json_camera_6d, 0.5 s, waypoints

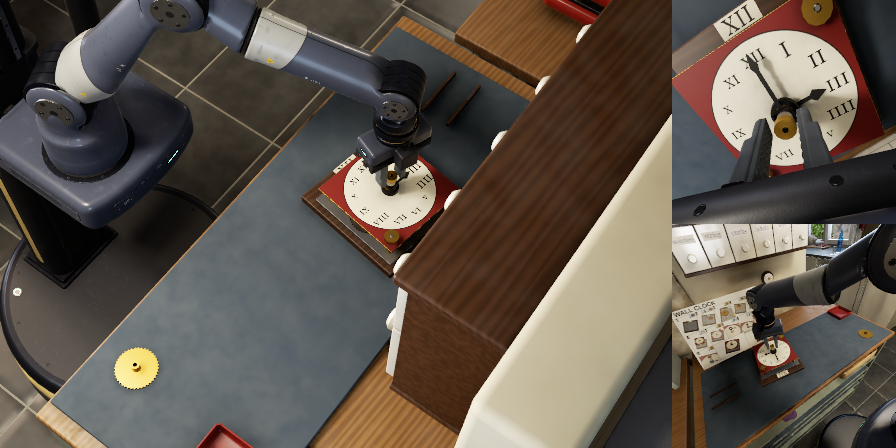R 89 -82 1622, -1 50 87, 85 -46 27, 26. Base. Camera 1478, 1 -50 -87
{"arm": {"position": [0.089, -0.082, 1.622], "rotation": [-0.528, -0.740, 0.416, 0.849, -0.455, 0.268], "gripper": 0.026}, "base": [0.000, 0.000, 0.000]}

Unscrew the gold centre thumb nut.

{"arm": {"position": [0.090, -0.082, 1.622], "rotation": [0.541, -0.725, 0.426, 0.841, 0.474, -0.261], "gripper": 0.026}, "base": [0.000, 0.000, 0.001]}
